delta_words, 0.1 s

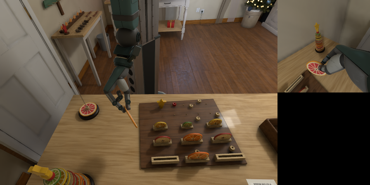R -73 367 291, 37 76 -53, -91 20 -35, 0, tips 15 39 124, 16 54 126, 6 45 64. Base. Camera 564, -5 71 70, 100 7 0

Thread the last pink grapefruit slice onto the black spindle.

R left 30 up 10 away 25 tipnear 6 cw 15 tipright 9t501510497i502490496m500500500 B500500500
